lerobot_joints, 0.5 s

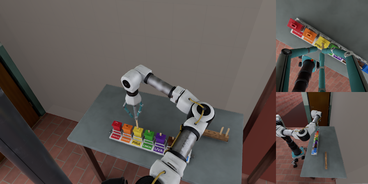R joints 94 45 -82 93 -87 99 -18, 532 -163 223, 0 2 -100, -39 -92 -2, 9, tips 0 -21 200, 6 2 199, -4 2 199. Torso joints 383. Base. Camera -189 -214 1131, 71 2 -70, -6 -99 -8
{"j1.pos": 94.2, "j2.pos": 44.5, "j3.pos": -81.8, "j4.pos": 93.1, "j5.pos": -87.1, "j6.pos": 99.3, "j7.pos": -17.8, "grip.pos": 5, "thumb_x.pos": 0.0, "thumb_y.pos": -21.3, "thumb_z.pos": 199.6, "index_x.pos": 5.5, "index_y.pos": 2.4, "index_z.pos": 199.1, "middle_x.pos": -4.5, "middle_y.pos": 2.5, "middle_z.pos": 198.7, "t1.pos": 383.5, "forward.pos": 0.0, "left.pos": 0.0, "turn_left.pos": 0.0}

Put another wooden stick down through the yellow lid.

{"j1.pos": 89.7, "j2.pos": 45.0, "j3.pos": -83.5, "j4.pos": 94.1, "j5.pos": -90.6, "j6.pos": 95.2, "j7.pos": -18.2, "grip.pos": 7, "thumb_x.pos": 0.0, "thumb_y.pos": -21.1, "thumb_z.pos": 199.6, "index_x.pos": -6.2, "index_y.pos": -0.1, "index_z.pos": 194.8, "middle_x.pos": 7.9, "middle_y.pos": 3.0, "middle_z.pos": 194.6, "t1.pos": 383.4, "forward.pos": 0.0, "left.pos": -0.1, "turn_left.pos": 0.0}
